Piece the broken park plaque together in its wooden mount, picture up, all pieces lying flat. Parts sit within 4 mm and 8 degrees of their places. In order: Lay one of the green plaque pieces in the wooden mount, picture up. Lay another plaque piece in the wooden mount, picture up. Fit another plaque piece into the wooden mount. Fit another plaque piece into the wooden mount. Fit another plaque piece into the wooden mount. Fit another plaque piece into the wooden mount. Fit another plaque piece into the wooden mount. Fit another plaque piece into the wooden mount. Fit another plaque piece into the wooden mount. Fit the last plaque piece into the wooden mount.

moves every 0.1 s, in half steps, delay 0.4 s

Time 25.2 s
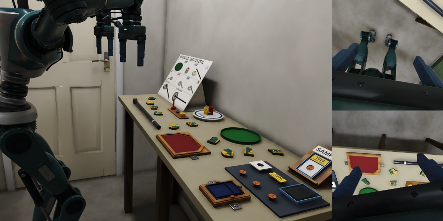C517 R468530482500600500440500580110e437487415 L428531562499600500561500421110e379483619

hold
B502502499
B508508498
B516515496
B524522494
B530528493
B534532492
B536534491
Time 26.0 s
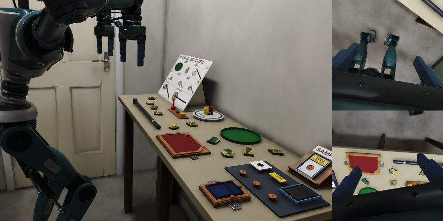C517 R468530484500600500440500580110e437487417 L428531564499600500560501420110e380483621

B536534491
B534531492
B529527493
B523521494
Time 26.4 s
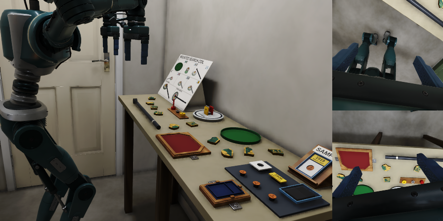C517 R471530499500600500442500581110e438487431 L432531580499600500559500419110e385483636

B515514496
B507507498
hold
hold
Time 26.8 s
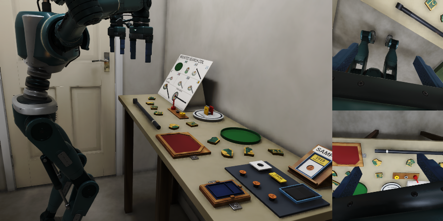C517 R473530514500600500443500582110e439487448 L437531595499600500557500418110e391483654

hold
hold
hold
hold
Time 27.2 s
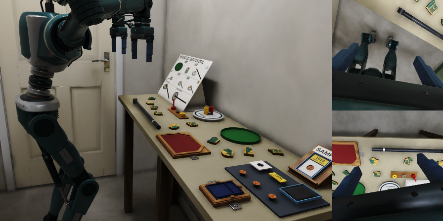C517 R474530518500600500444500583110e440487453 L438531600499600500556500417110e393483660

L492500509
L482500521
L465500542
L449502561
L433504580
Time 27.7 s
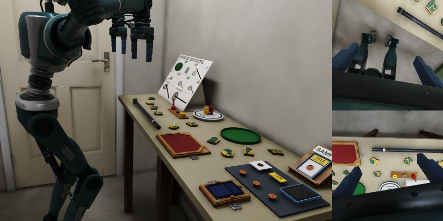C517 R474530518500600500444500583110e440487452 L438531600499600500556500417110e393483659

L422504592e402512572
L417504599502500500500
L415506599
L415508599
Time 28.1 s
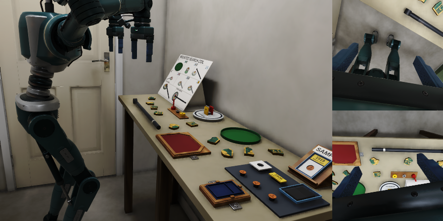C517 R474530518500600500444500583110e440487453 L431531607499600500556500417110e386484667

L414508601
L414508601e362536527
L417506597e367534512
L425504587502500500500e382532501
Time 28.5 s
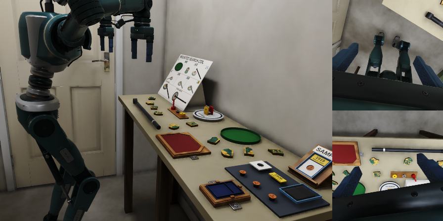C517 R474530518500600500444500583110e440487453 L414532627500600500556500417110e363488681

L439504571
L457504551
L473502531
L489500516
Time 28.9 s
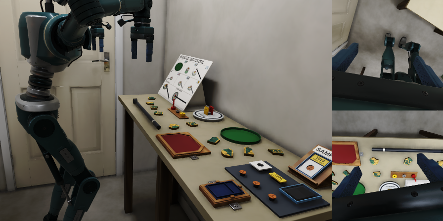C517 R474530518500600500444500583110e440487452 L397534647500600499556499417110e335496688

hold
hold
hold
hold
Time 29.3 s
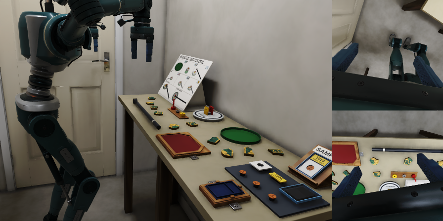C517 R474530518500600500444500583110e440487452 L387534658500600500556499417110e320501686

R502504500502502500500
R507510504505506503500e507518497
R513518509509512504500e513534496
R516528513513516507500e519546498
R518536520514520509500e524554501
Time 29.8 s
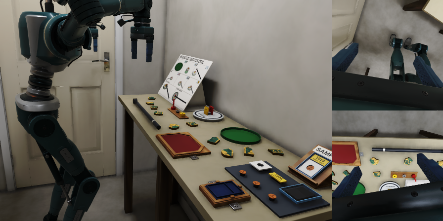C517 R474530518500600500444500583110e440487452 L387534659500600500556500417110e320501686

R521542529516522511500e531564506
R521550539517522516500e538570514
R522554551515522517500e544576523
R519558567513520517500e552576537 Le500498498
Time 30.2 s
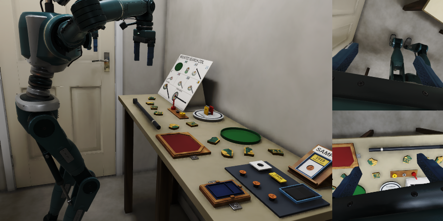C517 R476533519497600506450493587110e442493452 L387534659500600500556500417110e320501686

R514560582511518518500e558574548
R509558598507516518500e561564561
R505556607501512515500e564556576
R497550614498510512500e562544586
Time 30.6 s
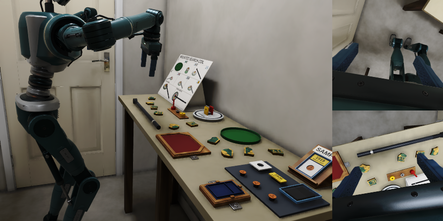C517 R481543527488598519466478592110e450508455 L387534659500600500556500417110e320501686

R489544616493506507500e560530596
R485536615489504502500e556518605
R482530611486502497500e550500606
R479526602485502493500e542488606
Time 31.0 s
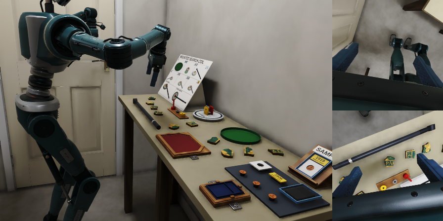C517 R483555547479594525480471594110e462522468 L387534659500600500556500417110e320502686

R482520590484502487500e533478599
R484516578483502482500e525474591
R487510567486502481500e517468585
R491508555487502481500e510468569
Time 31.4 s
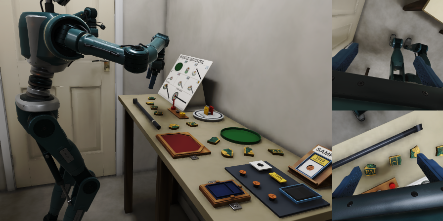C517 R480563571477595519484477596110e474526489 L387534659500600500556500417110e320501686

R496506542489500482500e506468560
R498502532491500484500e503476547
R500500522494500489500e501480535
R500500512
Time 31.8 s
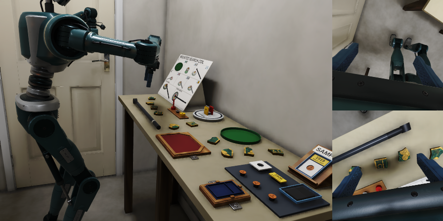C517 R477567588488599507484491598110e480521509 L387534659500600500556500417110e320501686

R501500504500500498500
hold
R500500500
hold
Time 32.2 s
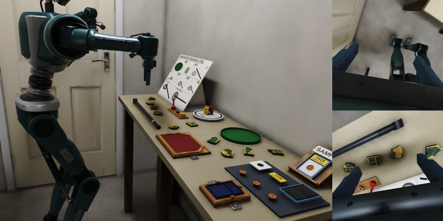C517 R476567594498600501484499599110e481515520 L387534659500600500556500417110e320502686

hold
R502500511
R505504527500500500460
R507516556498500500460
R512532582498500500460
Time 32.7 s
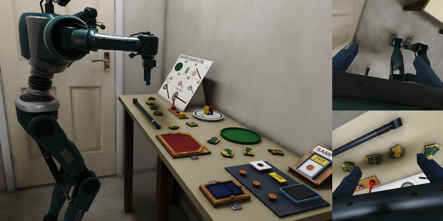C517 R476567595500600500484500599110e481515520 L387534659500600500556500417110e320502686

R517554606500500500465
R521574619
R518580612500500498500
R514574591
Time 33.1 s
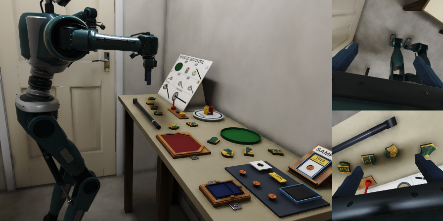C517 R477569601500600500484500599099e480515526 L387534659500600500556500417110e320502686

R510556561
R507536534
R505516515
hold
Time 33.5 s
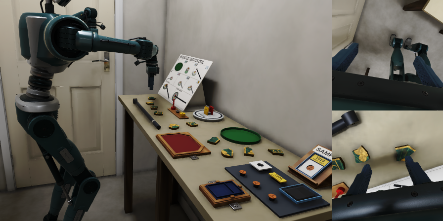C517 R481582624499600499484501599064e473521550 L387534659500600500556500417110e320502686

R500500500
hold
hold
R496506501
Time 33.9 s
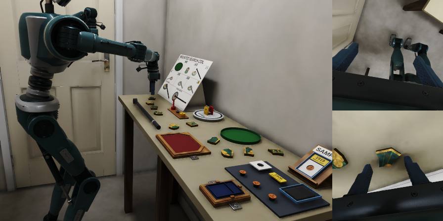C517 R482590633500600500484500599064e466525561 L387534659500600500556500417110e320502686

R493512503500502502500
R491520504
R493522503
R496524501
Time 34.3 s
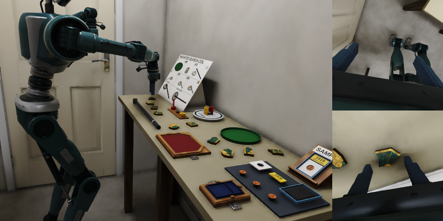C517 R482590633500600500484500599064e466525560 L387534659500600500556500417110e320502686

R498522500
R498518500
R500514500
R500508500
